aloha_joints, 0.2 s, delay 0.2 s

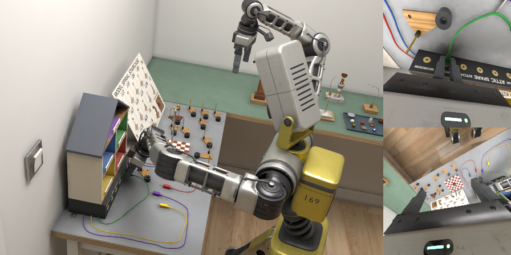R joints -6 142 44 88 -34 112 -146, 312 -255 474, 0 0 -100, 0 100 0, 110. L joints 91 3 -111 63 75 -67 82, 593 22 41, 40 11 -91, -26 97 1, 12. Torso joints 365. Base. Camera -43 1219 1142, 27 -80 -54, -91 -39 12
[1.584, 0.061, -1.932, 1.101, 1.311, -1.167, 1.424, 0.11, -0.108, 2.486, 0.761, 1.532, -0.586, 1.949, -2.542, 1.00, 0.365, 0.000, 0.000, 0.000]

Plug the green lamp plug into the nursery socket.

[1.575, 0.056, -1.928, 1.062, 1.306, -1.149, 1.395, 0.00, -0.114, 2.490, 0.761, 1.527, -0.587, 1.948, -2.546, 1.00, 0.365, 0.000, 0.000, 0.000]
